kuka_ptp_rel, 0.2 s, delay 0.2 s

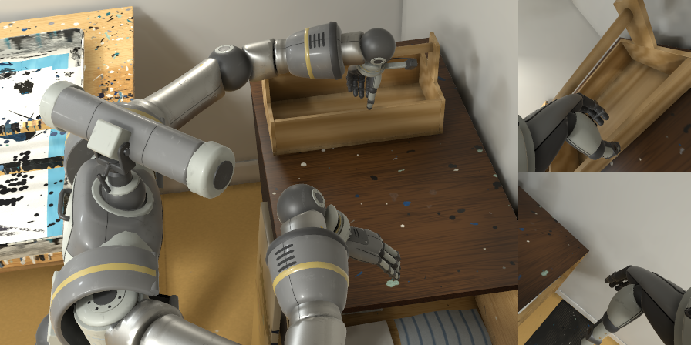R joints 123 46 -81 131 68 -94 83, 565 -97 234, 0 0 -100, 100 0 0, 81, tips 13 -10 103, 18 89 104, 3 90 105, -11 90 102, -24 88 86. L joints 104 54 -70 67 51 -106 93, 694 483 128, -10 -14 -98, -2 -99 15, 37, tips 12 -15 105, 18 -65 105, 4 -64 105, -10 -65 102, -23 -67 92. Torso joints 164. Camera 376 -1025 1335, 3 74 -68, 99 -11 -8

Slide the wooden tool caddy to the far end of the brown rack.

R: PTP_REL {A1 -0.02, A2 0.06, A3 0.00, A4 0.00, A5 -0.01, A6 0.03, A7 -0.03}
L: PTP_REL {A1 -1.80, A2 -0.34, A3 0.04, A4 -0.60, A5 -0.37, A6 1.74, A7 0.60}
L: GRIP(24.1)
L: SET_thumb({thumb_x 0.5, thumb_y -4.3, thumb_z -0.4})
L: SET_index({index_x 0.0, index_y 3.9, index_z 0.0})
L: SET_middle({middle_x 0.0, middle_y 3.5, middle_z 0.0})
L: SET_ring({ring_x 0.0, ring_y 5.1, ring_z 0.0})
L: SET_little({little_x 0.0, little_y 5.2, little_z 0.0})
